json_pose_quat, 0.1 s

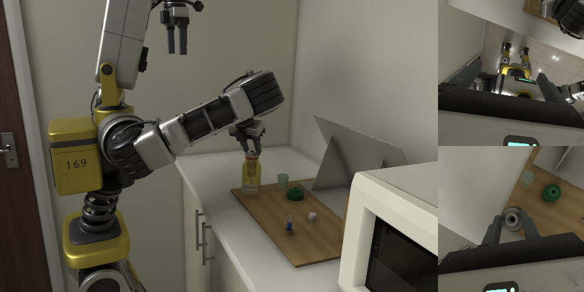R 478 10 1084, 42 26 -87, 53 -85 0, 38. L 256 112 1405, 0 0 -100, 0 -100 0, 110. Base. Camera -68 -926 1428, 39 87 -30, 91 -41 1
{"right": {"position": [0.478, 0.010, 1.084], "rotation": [0.072, -0.929, -0.265, -0.249], "gripper": 0.038}, "left": {"position": [0.256, 0.112, 1.405], "rotation": [0.001, 1.000, 0.001, 0.001], "gripper": 0.110}, "base": [0.000, 0.000, 0.000]}

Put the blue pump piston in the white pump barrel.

{"right": {"position": [0.478, 0.006, 1.089], "rotation": [0.071, -0.930, -0.263, -0.249]}}
